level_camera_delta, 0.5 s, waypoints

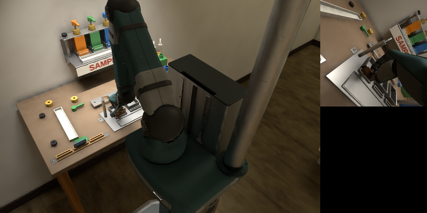R -183 832 876, 13 97 19, -66 -5 75, 0, tips 15 40 124, 20 54 125, 4 53 125. Base. Camera 1720, 1 67 74, 100 -2 0

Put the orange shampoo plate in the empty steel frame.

R501477500500500500521t500489500i500512500m500512500 B500500500
